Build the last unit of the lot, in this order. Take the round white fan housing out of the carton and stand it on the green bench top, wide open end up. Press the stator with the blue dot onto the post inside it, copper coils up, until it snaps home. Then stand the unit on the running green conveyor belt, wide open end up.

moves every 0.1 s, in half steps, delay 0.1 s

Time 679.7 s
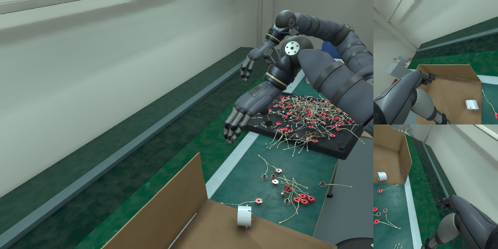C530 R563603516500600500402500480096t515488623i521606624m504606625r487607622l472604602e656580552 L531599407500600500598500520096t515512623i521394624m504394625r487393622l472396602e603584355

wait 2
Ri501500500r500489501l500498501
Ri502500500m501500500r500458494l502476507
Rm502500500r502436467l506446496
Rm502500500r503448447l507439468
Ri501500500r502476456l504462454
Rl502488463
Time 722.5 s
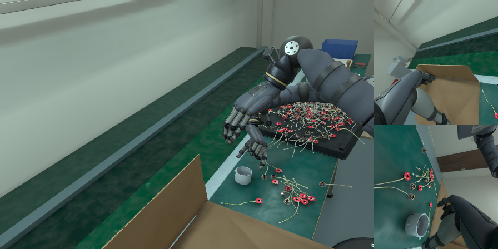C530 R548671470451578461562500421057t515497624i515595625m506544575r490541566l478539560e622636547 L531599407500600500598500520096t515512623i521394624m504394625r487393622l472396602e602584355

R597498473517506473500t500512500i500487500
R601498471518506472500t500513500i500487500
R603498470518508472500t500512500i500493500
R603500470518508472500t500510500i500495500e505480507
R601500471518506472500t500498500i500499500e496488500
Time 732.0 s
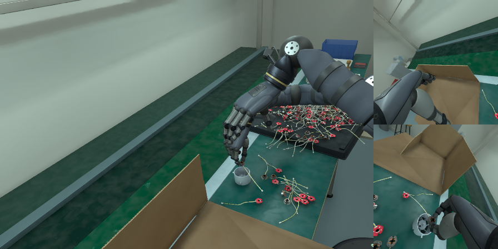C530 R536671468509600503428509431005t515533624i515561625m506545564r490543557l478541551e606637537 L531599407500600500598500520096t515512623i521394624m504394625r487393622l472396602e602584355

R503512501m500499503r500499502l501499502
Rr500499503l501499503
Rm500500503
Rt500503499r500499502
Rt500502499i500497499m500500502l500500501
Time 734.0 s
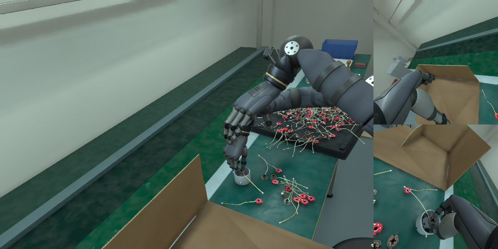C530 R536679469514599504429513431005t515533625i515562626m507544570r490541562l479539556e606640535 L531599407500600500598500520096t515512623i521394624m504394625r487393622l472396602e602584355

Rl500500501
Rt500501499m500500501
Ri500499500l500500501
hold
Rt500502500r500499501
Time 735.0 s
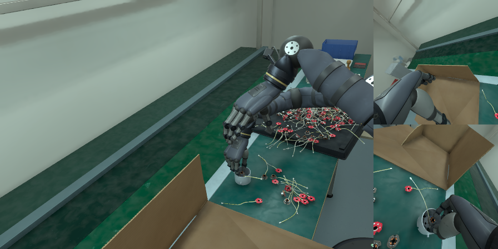C530 R537680469509600503428509431005t515533625i515562626m506544573r490540565l479539558e609640537 L531599407500600500598500520096t515512623i521394624m504394625r487393622l472396602e602584355

hold
R500502500
R500504500
R502506499
R502506499
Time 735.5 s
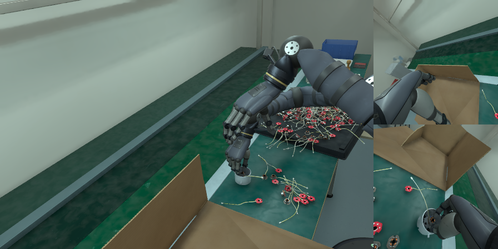C530 R537681469507600502428506431005t515533625i515562626m506544573r490540565l479539558e610640538 L531599407500600500598500520096t515512623i521394624m504394625r487393622l472396602e602584355

R502506499
R500508500t501501500
R501510502
hold
hold
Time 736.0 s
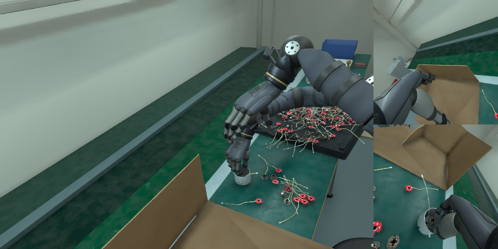C530 R537682469507600502428506431005t515533625i515562626m506544573r490540565l479539558e610640538 L531599407500600500598500520096t515512623i521394624m504394625r487393622l472396602e602584355

hold
hold
Ri500499500
Rt500499500i500501500
Rt500497500i500503500
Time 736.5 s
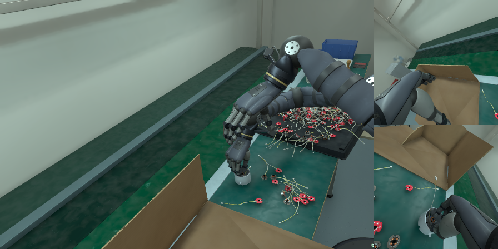C530 R537682469507600502428506431005t515533625i515562626m506544573r490540565l479539558e610640538 L531599407500600500598500520096t515512623i521394624m504394625r487393622l472396602e602584355

hold
hold
Rt500496500i499504500
hold
R499498498501500497500t500495501i499505501
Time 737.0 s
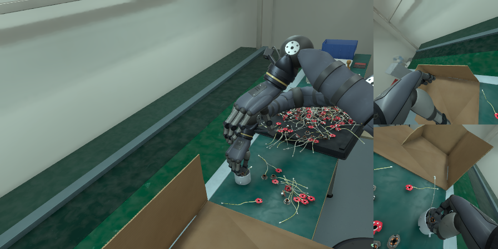C530 R537682469507600502428506431005t515533624i516561625m506544573r490540565l479539558e610640538 L531599407500600500598500520096t515512623i521394624m504394625r487393622l472396602e602584355

R494492496501502493500t500494501i499506501
R493488494502500490500t500494501
R496492495i500503500
Ri500501500
Rt500500501
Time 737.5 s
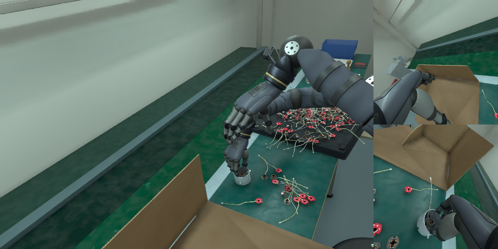C530 R536680468512599503429511431012t515528625i515565626m506544573r490540565l479539558e607640536 L531599407500600500598500520096t515512623i521394624m504394625r487393622l472396602e602584355

Rt500506500i500495500m500500501r500500501l500500502
hold
Rt500508499i500494500
Rt500504499i500496499
R500498500t501514495i502486495m500500499r500500499l501500498
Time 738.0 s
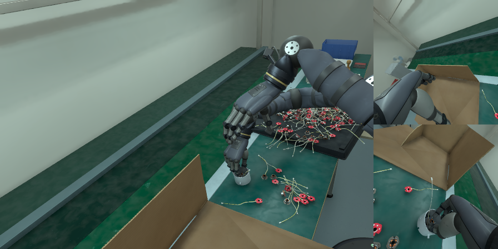C530 R536680468512599503429511431004t515534625i515561626m506544574r490540566l478539560e607640536 L531599407500600500598500520096t515512623i521394624m504394625r487393622l472396602e602584355

Rt500501499i500497499m500500501r500500501l501500500
Rt501508497i502491497m500500499r500500499l500500499
Rt502515494i503485494m500500497r500500497l500500497
R500500500t503522490i504479489l500500497
Rt502515494i502486493m500500497r500500497l501501497
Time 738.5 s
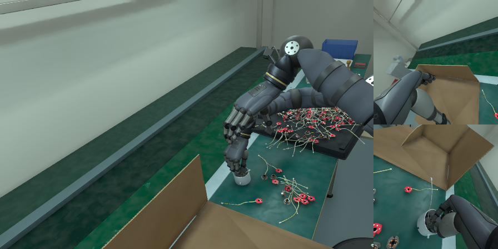C530 R536680468512599503429511431000t516542622i519551623m506544572r490540564l479539557e607640536 L531599407500600500598500520096t515512623i521394624m504394625r487393622l472396602e602584355

Rt500493502i497507502m500500503r500500503l500500503
Rt500496501i497504501m500500502r500500502l500500502
Ri496504501m501500500r499501500l500500501
Rt500504499i499495499m500500497l500500498
Rt501512496i502488496m500500497r500500497
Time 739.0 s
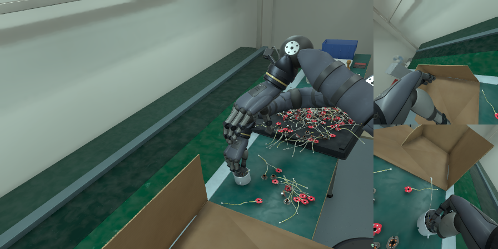C530 R536680468512599503429511431000t515539623i517555624m506544572r490540564l479540558e607640536 L531599407500600500598500520096t515512623i521394624m504394625r487393622l472396602e602584355

Rt502517493i503484492m500500497r500500497l500500498
Rt500495502i499506502m500500503r500500502l500499502
R500502500501500497500i499507502m500500505r500499503l501499503
R497508499503502492500t500493502i498506502
R497512499504500489500t500497501i499502501m500500502r500500502
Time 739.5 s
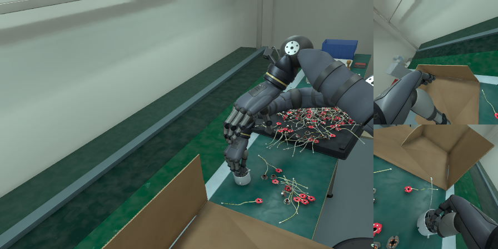C530 R536681469513599504429512431000t515538624i517557625m506544573r490540564l479539559e606640535 L531599407500600500598500520096t515512623i521394624m504394625r487393622l472396602e602584355

R499514498501500493500
R503512501r500501501
R505516502
R503520501
R503522501t500501500i500499499
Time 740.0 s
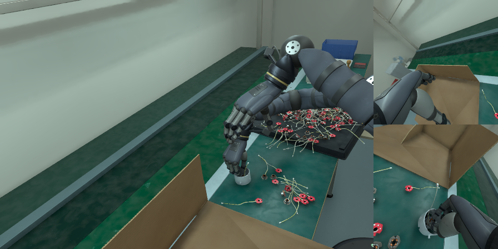C530 R536683468517598504429515432000t515536624i516558626m506544574r490540566l479539559e605641534 L532598407500600500598500520096t515512623i521394624m504394625r487393622l472396602e602584355

R503524501
R503526501
R503528501t499501501
Ri499499500
R503530501
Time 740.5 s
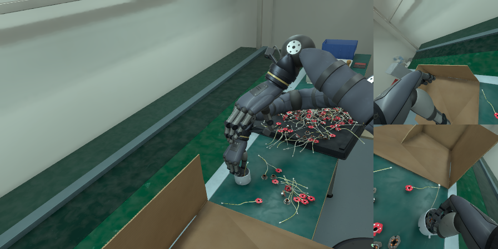C530 R536683468516599504429515432000t515537624i516557625m506544574r490540566l479539559e605641534 L532598407500600500598500520096t515512623i521394624m504394625r487393622l472396602e602584355

hold
hold
R501518502
R498502501
R494488501
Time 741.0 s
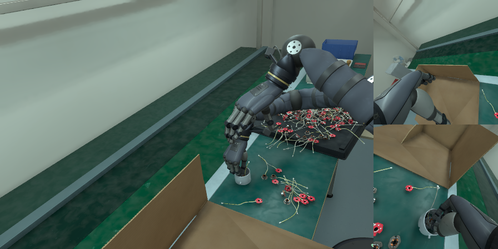C530 R536682468517598505429516432000t515537625i516557626m506544574r490540566l479539559e605641533 L532599407500600500598500520096t515512623i521394624m504394625r487393622l472396602e602584355

R493474499i499500500
R497466497i500501500
R497468497
R497482499t501499500
Rt501496499i500503500
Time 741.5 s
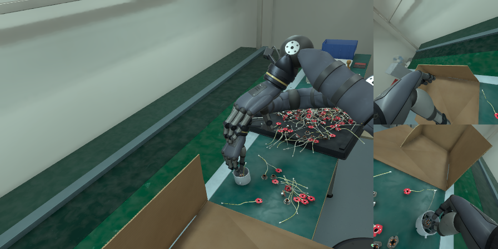C530 R535676468517598504429516431000t514537625i516557625m506544574r490540566l479539559e603639533 L531599407500600500598500520096t515512623i521394624m504394625r487393622l472396602e602584355

Rt500488500i499511500
Rt500481500i499519500
Rt500475500i499525500
Rt500473500i499527500
Rt500477500i500522500
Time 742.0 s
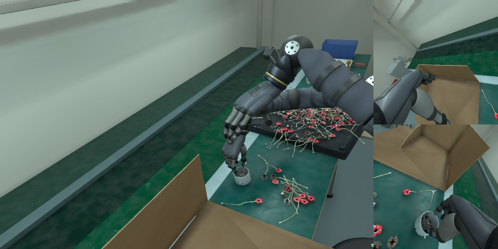C530 R535676468517598504429516432032t515515625i515579626m506544574r490540566l479539559e603639533 L531599407500600500598500520096t515512623i521394624m504394625r487393622l472396602e602584355

hold
hold
hold
hold
R504516500
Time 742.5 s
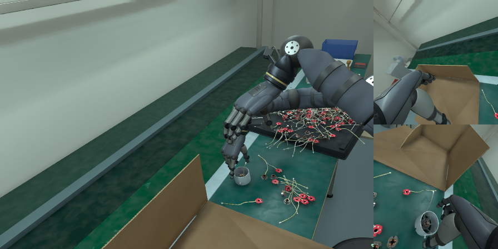C530 R535676468517598504429516432059t515496625i515597626m506544574r490540566l479539559e603639533 L531599407500600500598500520096t515512623i521394624m504394625r487393622l472396602e602584355

R507532501499500498500
R509538500
R506532499499500498500
R504518500
hold
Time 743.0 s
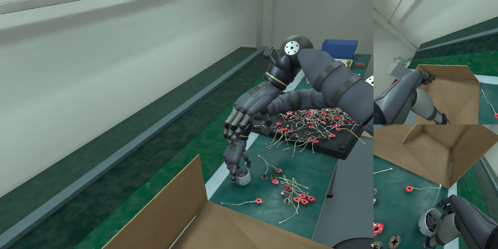C530 R537683468519598504429516431059t515496625i515597626m506544574r490540566l479539559e605642533 L531599407500600500598500520096t515512623i521394624m504394625r487393622l472396602e602584355

hold
Rt500502500i500497500
Rt500510500i500489500
hold
Rt500509499i500490499
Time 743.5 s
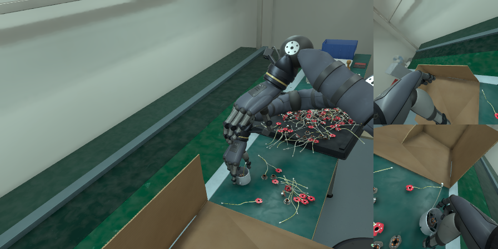C530 R537683468519598504429516431050t515502625i515590626m506544574r490540566l479539559e605642533 L531599407500600500598500520096t515512623i521394624m504394625r487393622l472396602e602584355

Rt500508499i500490499
Rt500509500i500496500
Rt500499500
Rt500503500i500494500m500500499
Rt501507500i501489500m500500497r500500497l500501498
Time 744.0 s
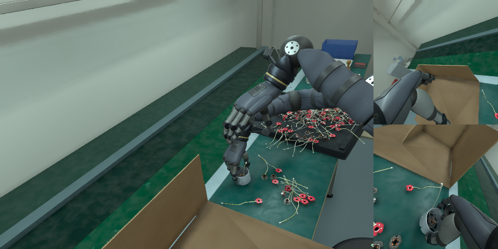C530 R537683468519598504429516431040t515509625i515584625m506544574r490540566l479539559e605642533 L531599407500600500598500520096t515512623i521394624m504394625r487393622l472396602e602584355

Rt501512499i501488499l501500497
Rm500500497r500500497
Rt501513499i501489499m500500497r500500497l501500497
Ri501488499m500500497r500500497
Rm500500497l500500498
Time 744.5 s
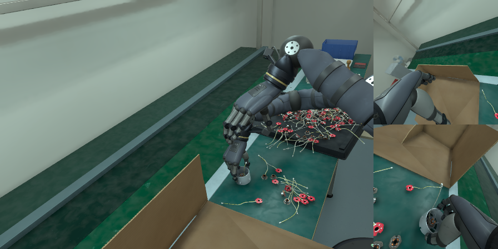C530 R537683468519598504429516431039t515509624i515581625m506544570r490540562l480539556e605642533 L531599407500600500598500520096t515512623i521394624m504394625r487393622l472396602e602584355

Rt500512500m500500497r500500497l500500498
R500496500
R500476500m500500497r500501497l500501498
R495454504500502500500
R472450525500512504500
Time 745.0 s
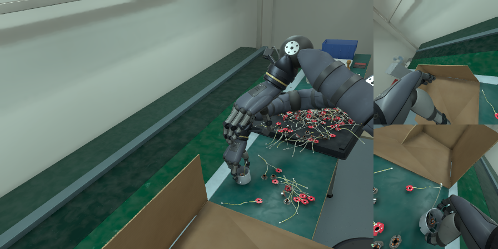C530 R536680468519598504429516432039t515509625i515581625m506544565r491540558l479540553e604640533 L531599407500600500598500520096t515512623i521394624m504394625r487393622l472396602e602584355

R447458549501522506500t500512499m500501498r499501499l500501499
R431476566501530506500
R425492572501534508500
R421498574503536507500r500502499l500501499
R421498574503536507500
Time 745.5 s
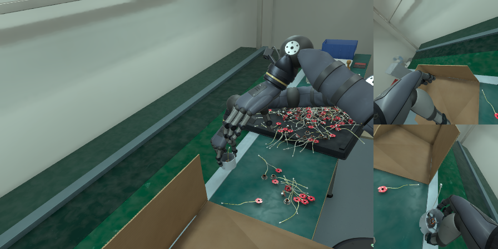C530 R520673484514599501414512451039t515509625i515581625m506545563r490542556l478541551e602637533 L531599407500600500598500520096t515512623i521394624m504394625r487393622l472396602e602584355

R422498571502536510500
R422500571502534510500
R421500574504534509500
R421498574504536509500
R422500571504536509500
